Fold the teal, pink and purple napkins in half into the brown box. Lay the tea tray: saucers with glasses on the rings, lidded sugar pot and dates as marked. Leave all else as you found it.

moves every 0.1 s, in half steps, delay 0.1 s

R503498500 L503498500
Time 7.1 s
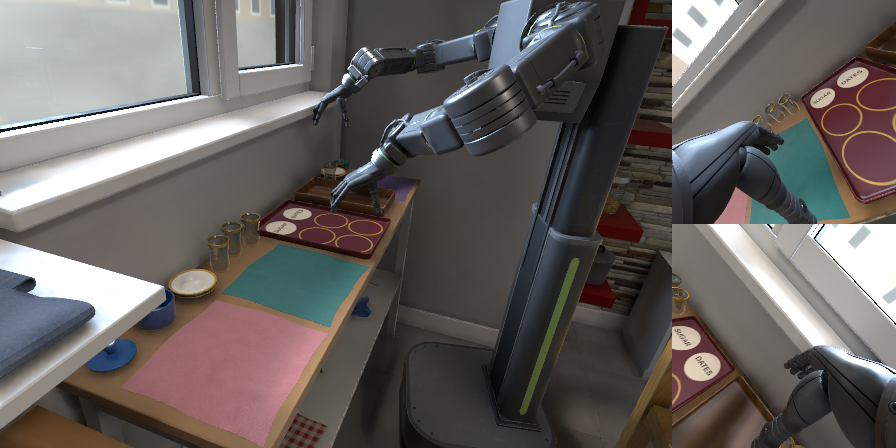C526 R497567563500600500401500514080t513490603i518589604m503590605r489590602l476588586e577520611 L513594462500600500599500486081t513510603i518411604m503410605r489410602l476412586e550525388

B501503499
B502511495
L501500498 B504523491
B507535486
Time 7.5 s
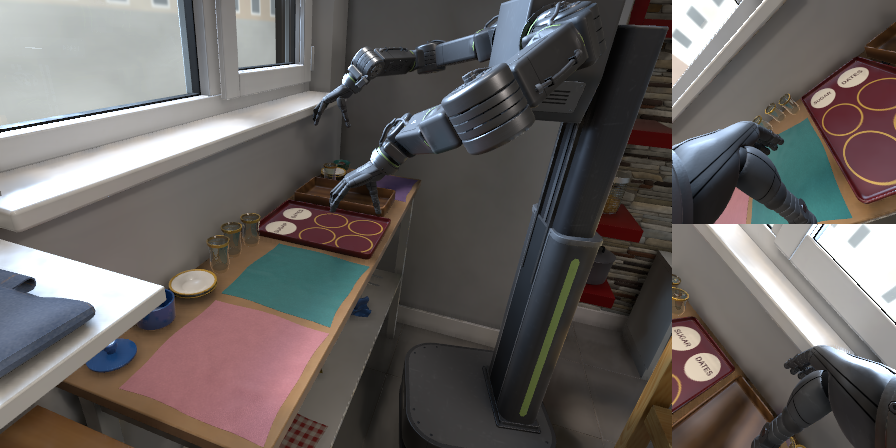C526 R497567561500600499401500516080t513490603i518589604m503590605r489590602l476588586e577520608 L511594459500600499599500484081t513510603i518411604m503410605r489410602l476412586e547525384

B510545482
B512553479
B513559476
B514563474
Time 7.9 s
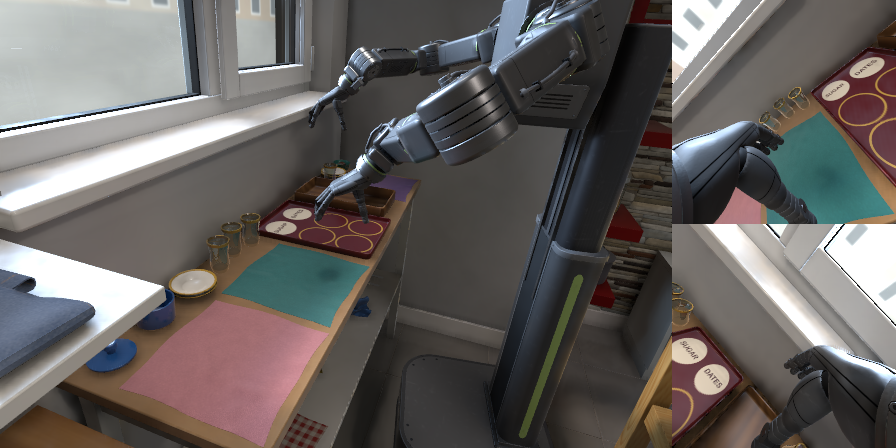C526 R493567547500600500402500521080t513490603i518589604m503590605r489590602l476588586e576520590 L502594446500600500598500479081t513510603i518411604m503410605r489410602l476412586e533525369

B514564473
B514564474
B513562475
B512557477
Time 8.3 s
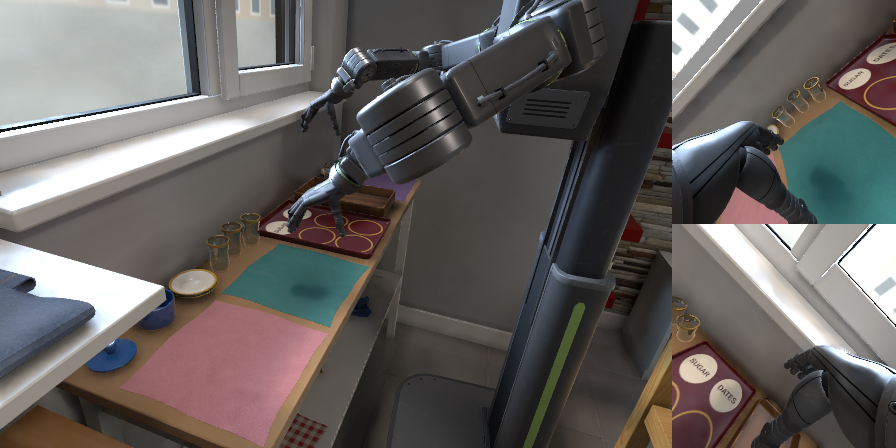C526 R488567532500600500404500529080t513490603i518589604m503590605r489590602l476588586e574520568 L489594430500600500596500471081t513510603i518411604m503410605r489410602l476412586e514525351

B510550480
L503498502 B509541484
B507531487
B504520492
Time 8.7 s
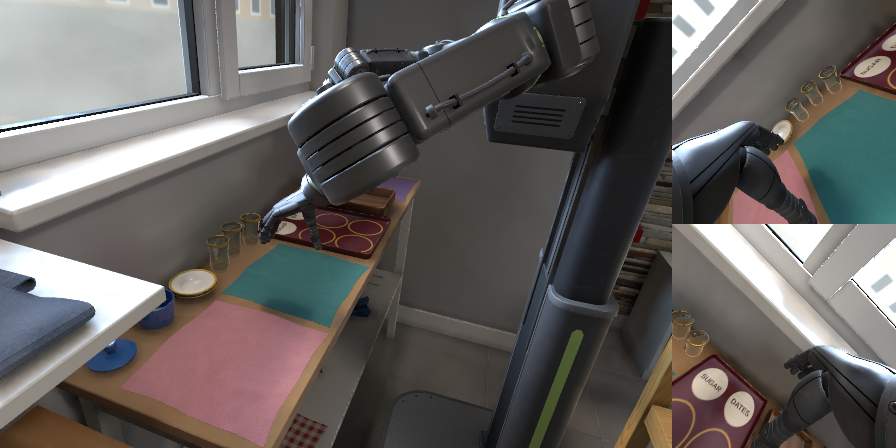C526 R483567520500600500406500534080t513490603i518589604m503590605r489590602l476588586e571520553 L479594418500600500594500466081t513510603i518411604m503410605r489410602l476412586e500525339

hold
hold
hold
hold
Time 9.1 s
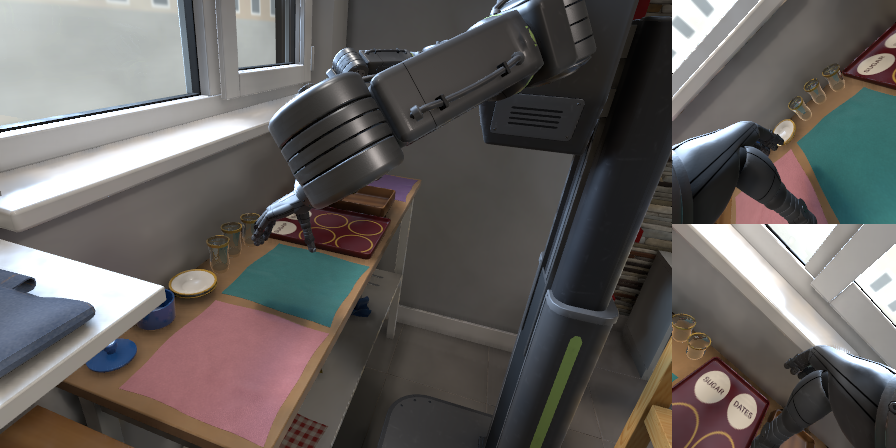C526 R484567521500600500406500534080t513490603i518589604m503590605r489590602l476588586e571520551 L479594418500600500594500466081t513510603i518411604m503410605r489410602l476412586e499525338

hold
hold
hold
hold
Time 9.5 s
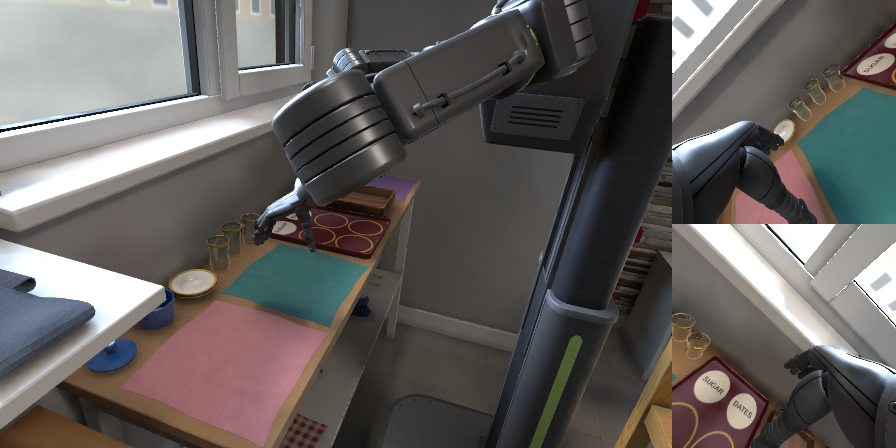C526 R483567520500600500406500534080t513490603i518589604m503590605r489590602l476588586e571520551 L478594418500600500594500466081t513510603i518411604m503410605r489410602l476412586e499525338

hold
R503500500
R501508498e498510499 L501508498e499510502
R501524498e498526499 L501526498e499526502
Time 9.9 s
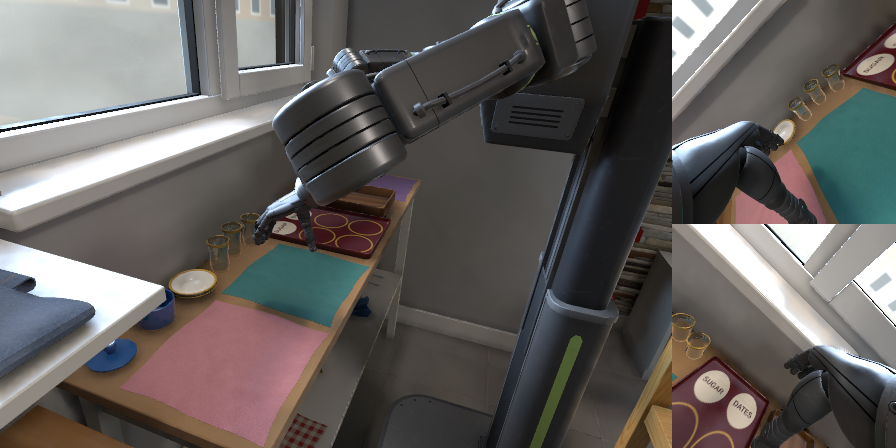C526 R483567520500600500406500534080t513490603i518589604m503590605r489590602l476588586e571520551 L479594418500600500594500466081t513510603i518411604m503410605r489410602l476412586e499525338

R501544498e498544499 L501546498e499544502
R503562500e498558499 L503562500e500558503
R503566500e498562499 L503566500e500562503
R503564500e498562499 L503564500e500562503
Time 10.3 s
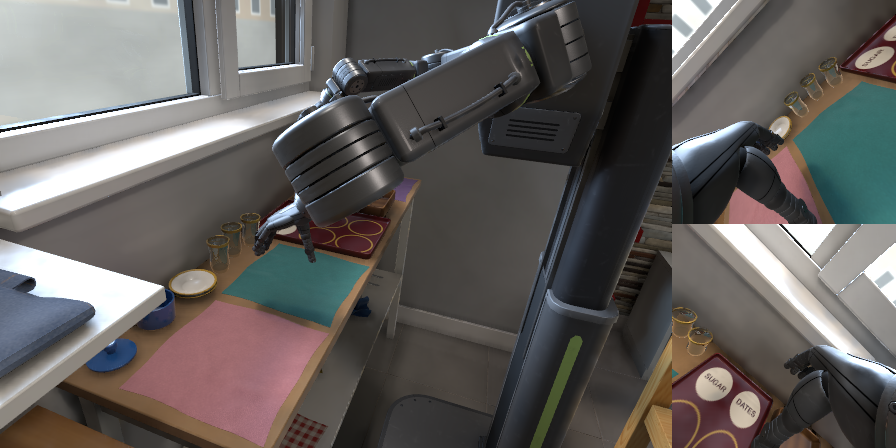C526 R483576520500600500406500534080t513490603i518589604m503590605r489590602l476588586e571527551 L478603418500600500594500466081t513510603i518411604m503410605r489410602l476412586e499533338

R501558498e498560499 L503558500e499560502
R501548498e497556500 L501550498e498556499
R501532498e497542500 Le498542499
L500516500
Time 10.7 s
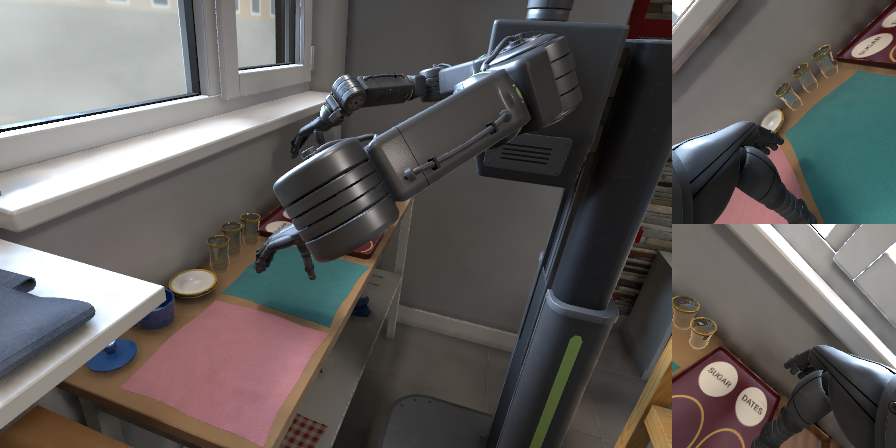C526 R483584520500600500406500534080t513490603i518589604m503590605r489590602l476588586e571536551 L478611418500600500594500466081t513510603i518411604m503410605r489410602l476412586e499542338

hold
R503502500
hold
hold
R501502493500496500500 L504500501500504500500
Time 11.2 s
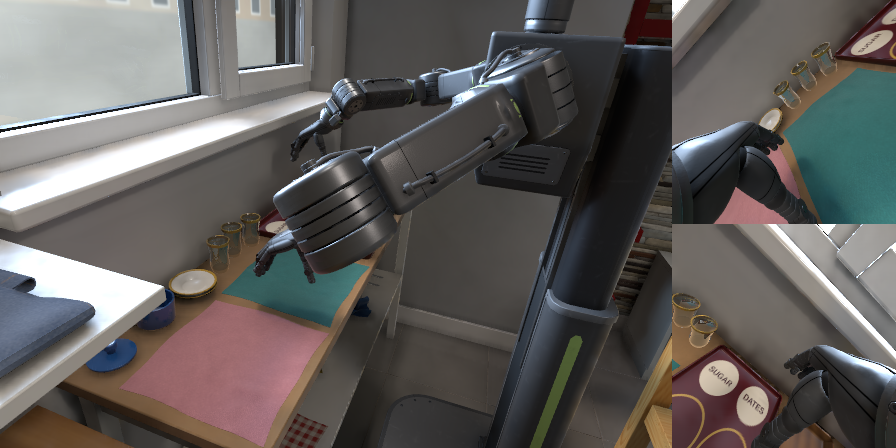C526 R483585520500600500406500534080t513490603i518589604m503590605r489590602l476588586e571537551 L478612418500600500594500466081t513510603i518411604m503410605r489410602l476412586e499543338

R500506487502492501500t500501500i500499500r500499500 L506502502499508502500t500499500i500501500r500501500
R495512474502484501500m500499500 L511502506499516502500m500501500
R492516461503476502500m500499500l500499500 L514504508499526504500t500499500i500501500r500501500l500501501
R489522449503468502500m500499500 L517504514499534504500
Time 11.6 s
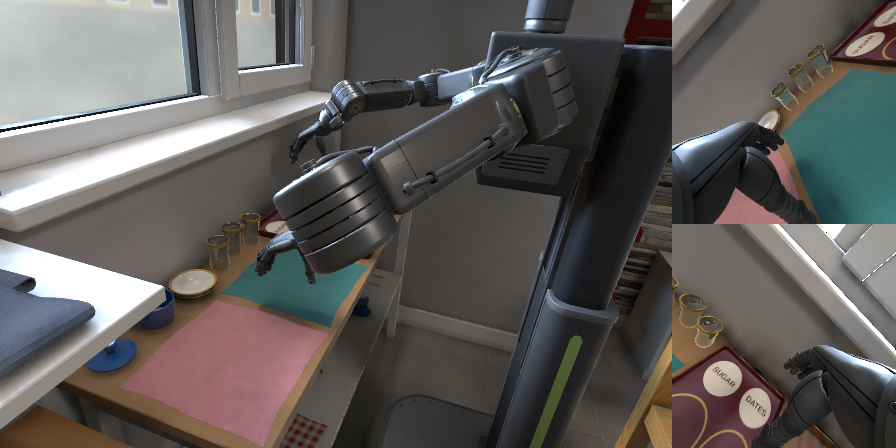C526 R482586517500600501404499528080t513491603i518588604m503589605r489589602l476587586e570538551 L479612419499600499592500460081t513509603i518412604m503411605r490411602l476412586e499543338

R488526440504462501500t500501501i500499501m500498500r500499500l500499501 L521504516499542504500m500502500r500501500
R486530433505458504500l500498501 L524504518499544504500
R484530432505456504500r500499500 L524504518496546505500t500499501i500501501r500501500l500501501
R486532431505456504500m500499500r500499500l500500501 L524506518496546505500r500501500
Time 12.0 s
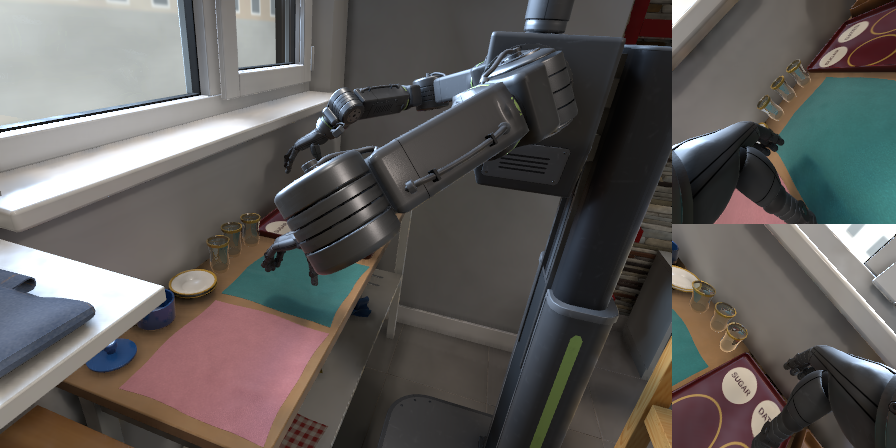C526 R480591508498600503400498507080t513492604i518587605m503587605r490588602l477585587e566541549 L482613422497600499580502440081t513509604i518412605m503413605r490412602l476413586e499542337

R486532431505456504500r500499500 L524506518498548506500t500498501i500502501m500501500r500502500e492486504
R486532431505456504500t500501500i500499500m500499500r500499500 L525506520499548504500r500501500e491486505
R486530431505456504500t500502500r500498500l500499501 L525506520499548504500m500502500r500501500l500501500
R486530431505456504500t500501500i500499500m500499500r500499500 L524506518499546504500i500501500
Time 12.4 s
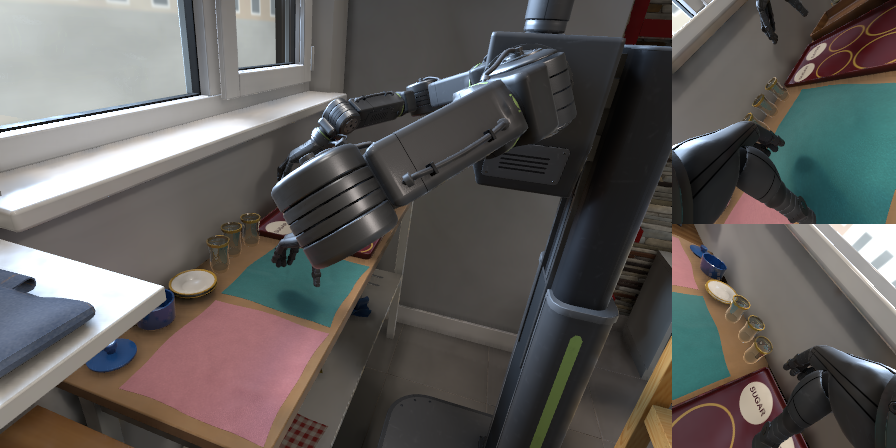C526 R477596497496600505401497484080t513493604i518586605m503586605r490586602l477585588e561544546 L486614425494600499563503422081t513507604i518414605m503414605r490414602l477416588e498540337

R484530429505456504500t500501500i500499500m500498500r500499500 L524506518498546506500t500499500m500502500r500502500
R486532431503456502500r500499500e458506472 L524504518496546505500t500495501r500501500
R486532431504456501500t500501500i500499500m500498500r500498500l500499500 L524504518496548505500t500487502i500504501m500504500r500502500
R486530431505456504500i500499500 L522504520496548505500t499500500i500501500m500501500r500501500
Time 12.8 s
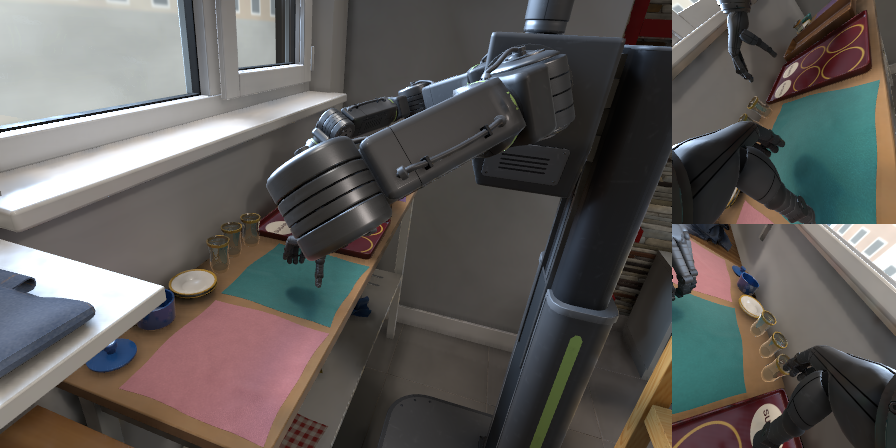C526 R475601487493600506408496461077t513494604i518584605m503584605r490585602l476584588e555545542 L489615428490600499541503409073t513502605i518416606m503416605r490415602l477418589e497539339

R486530431505456504500t500502500l500501500 L524506518499548504500t500503499i500501500m500501500r500502500l499498499
R486530431505456504500t500501500i500499500m500499500r500499500l501498501 L524506518499546504500r500501500
R484530432505456504500t500502500r500499500l500499501 L524506518499546504500t500501499i500501499r500501500l500499500
R484530432505458504500t500501500i500499500m500498500r500499500 L524506518496546505500t500494501i500503500m500502500
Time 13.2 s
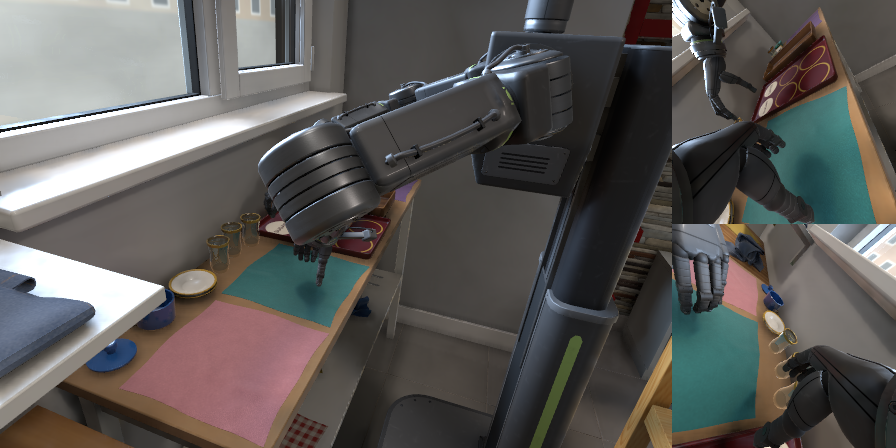C526 R471606475490599507422497438074t513497604i518583605m503583605r490583602l477583588e549546536 L493616431488599501514503401073t513504605i518418605m503417605r490417602l477418589e494536342

R484532432505458504500t500502500m500499500r500498500l500502499 L524506518496548505500t500499500i500501500m500501500r500502500
R486532431505456504500t500501500i500499500m500499500l500499501 L522506520496548505500m500501500
R487532432505456504500t500501500l500498501 L525504520498548506500l500501500
R487530432505456504500i500498500m500498500 L525504520498546506500t500495500i500503500m500502500
